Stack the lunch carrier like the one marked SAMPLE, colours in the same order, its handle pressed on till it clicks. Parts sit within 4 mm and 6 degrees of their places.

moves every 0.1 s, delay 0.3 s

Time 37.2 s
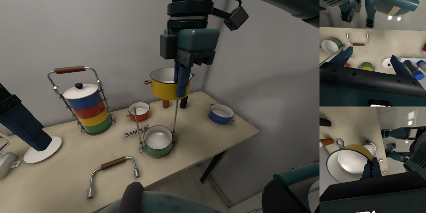C537 R509535306501600500533500406004e582498304 L440537270501600499402501480110e377501235

R498500499
R499500500
hold
R500500500
hold
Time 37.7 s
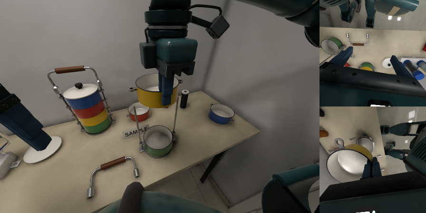C537 R502537302500600500535500406004e576496305 L440537270501600499402501480110e377501235

hold
R500499500
hold
R500501500
R500510499
R501520498
R501521498
R500518498501499500500
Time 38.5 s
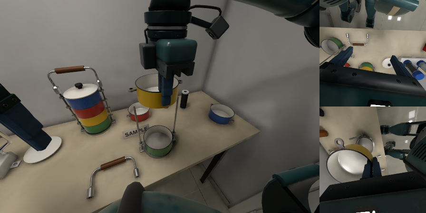C537 R502537302500600500535500406004e576496305 L440537270501600499402501480110e377501235

R500515499
R500514500500500500500e501502501
R500514500
R500517500
R500528500
